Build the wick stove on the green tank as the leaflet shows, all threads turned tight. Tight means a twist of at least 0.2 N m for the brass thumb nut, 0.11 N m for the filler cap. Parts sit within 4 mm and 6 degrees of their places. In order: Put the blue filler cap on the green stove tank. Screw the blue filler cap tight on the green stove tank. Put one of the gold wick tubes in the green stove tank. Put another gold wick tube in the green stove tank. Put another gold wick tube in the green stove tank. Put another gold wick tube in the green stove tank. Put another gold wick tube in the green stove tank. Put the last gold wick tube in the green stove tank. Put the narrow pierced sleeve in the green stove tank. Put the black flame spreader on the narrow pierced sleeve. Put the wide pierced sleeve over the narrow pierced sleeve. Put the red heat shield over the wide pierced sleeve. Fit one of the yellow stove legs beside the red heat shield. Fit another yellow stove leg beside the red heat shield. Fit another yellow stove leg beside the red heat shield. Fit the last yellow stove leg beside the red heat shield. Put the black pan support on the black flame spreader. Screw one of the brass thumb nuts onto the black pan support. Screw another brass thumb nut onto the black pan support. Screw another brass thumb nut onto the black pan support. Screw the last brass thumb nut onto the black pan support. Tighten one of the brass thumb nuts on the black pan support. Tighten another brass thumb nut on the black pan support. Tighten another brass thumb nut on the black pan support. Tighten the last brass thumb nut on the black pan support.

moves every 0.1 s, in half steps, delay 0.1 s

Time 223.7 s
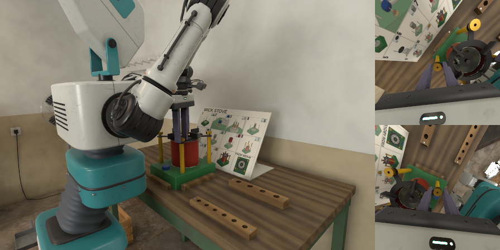C511 R492556453500600500444500417034e513457388 L496556506500600500496500400034e427501532

R500500500500492500500 L500500500500492500500
R500500500500466500500 L500500500500466500500
R500500500500438500500 L500500500500438500500
R500500500500414500500 L500500500500414500500e496488498
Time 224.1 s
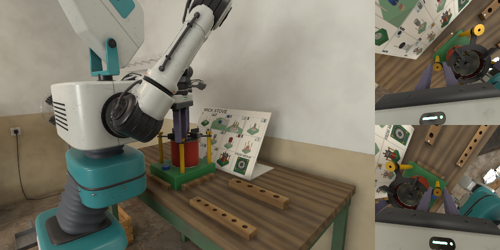C511 R491556453500600500460500408034e514458388 L496556506500600500513500401034e427501532

R500500500500398500500 L500500500500398500500
R500500500500392500500 L500500500500392500500
R500500500500392500500e534534506 L500500500500390500500e496484496
R500500500500392500500 L500500500500390500500
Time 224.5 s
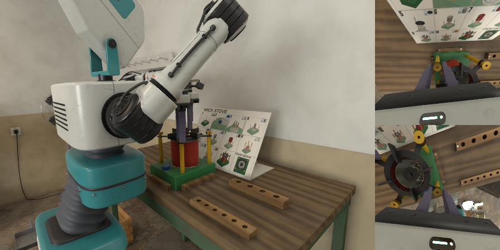C511 R492556453500600500535500406034e523466389 L496556506500600500579500438034e426499532

R500500500500390500500 L500500500500392500500
R500500502500390500500 L500500500500392500500e498482494
R500500502500392500500e524532507 L500500500500390500500
R498500500500392500500 L500498500500390500500
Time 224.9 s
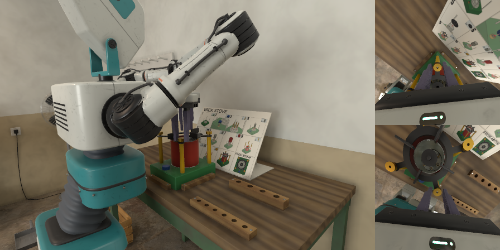C511 R492556453500600500593500463034e530474390 L496556506500600500599500516034e425495531

R498500498500390500500 L500500500500390500500
R500502500500390500500e520532507 L500500500500392500500e498482494
R502502500500392500500 L500500500500392500500
R500500500500392500500 L500500500500390500500e498480492
